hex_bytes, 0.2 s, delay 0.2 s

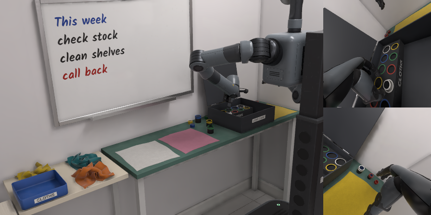R 718 544 2130, 0 100 0, -58 0 81, 96, tips 17 -13 122, 29 106 123, 6 107 125, -18 107 121. L 393 637 1954, -18 98 10, -17 7 -98, 23, tips 17 -18 123, 26 -71 125, 6 -44 66, -13 -42 59. Base. Camera 740, -1 30 95, 100 5 0

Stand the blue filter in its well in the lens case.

80080080080080080000080080080080080080080080080080080080068D8B17988097B185DC748008008008008008008007F980F800800800800800800
